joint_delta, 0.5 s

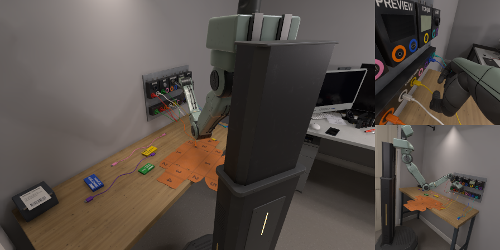R joints 6 32 96 -14 -85 56, 787 -100 203, 38 24 -89, 53 -85 0, 13, tips 22 34 129, 23 80 131, 8 52 86, -13 49 75. Torso joints 647. Base. Camera -448 383 689, 82 -35 -45, -39 -92 0

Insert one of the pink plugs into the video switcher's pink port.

R578407711665387283499t500499500i500499500m500500503r500499505 B500500500
